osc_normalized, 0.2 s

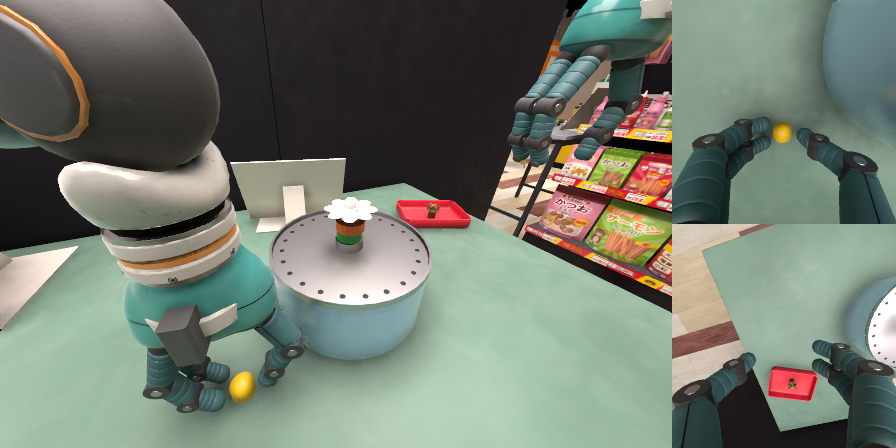R 417 -331 195, 0 0 -100, 0 100 0, 62, tips 0 -40 146, 12 39 147, -12 39 147. L 320 50 20, 1 0 -100, 1 -100 0, 28, tips 0 23 145, 12 -23 146, -12 -22 146. Base. Head -11 30. Camera 196 -17 251, 85 -16 -50, -19 -98 0

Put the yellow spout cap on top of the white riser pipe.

[0.000, 0.000, 0.000, 0.000, 0.000, 0.000, 0.00, 0.000, 0.000, 0.000, 0.000, 0.000, 0.000, 0.000, 0.000, 0.000, -0.001, -0.001, -0.021, 0.000, 0.000, 0.000, 0.55, 0.000, -0.007, -0.001, 0.000, 0.009, -0.007, 0.000, 0.010, 0.007, 0.000, 0.000, 0.000, 0.000, 0.000]
